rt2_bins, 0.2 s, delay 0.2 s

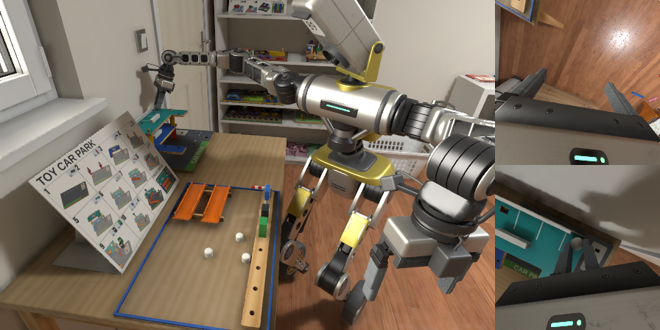R 252 -763 173, 36 -13 -92, -32 -95 1, 21. L 531 348 240, 0 -1 -100, -75 66 0, 110. Base. Camera 901 355 613, -64 -57 -51, -67 74 2

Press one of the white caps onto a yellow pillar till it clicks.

0 127 128 122 128 127 128 254 128 128 128 128 128 128 0 128 128 128
